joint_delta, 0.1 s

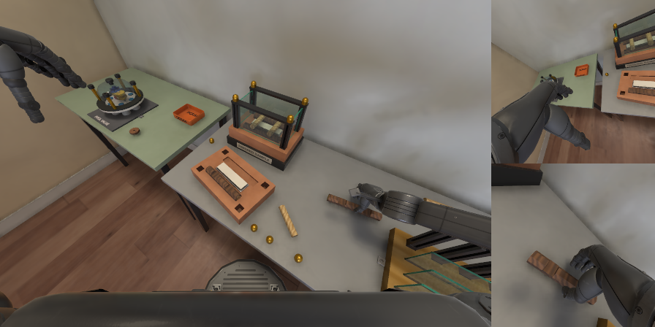R joints 36 84 -76 117 19 -49 91, 352 -427 44, 0 0 -100, 92 -39 0, 46, tips 15 17 124, 21 78 125, 4 78 125, -13 79 122, -28 81 109. L joints 87 73 -38 116 86 -106 37, 370 358 473, 0 0 -100, -100 0 0, 96, tips 15 12 123, 21 -106 124, 4 -106 125, -13 -107 122, -28 -104 102. Torso joints 364. Base. Head 0 51. Camera 68 0 650, 62 0 -78, 0 -100 0

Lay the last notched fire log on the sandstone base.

R486482494479474509518492t500504500i500496500m500496500r500494500l500497500 B500500500 E500500
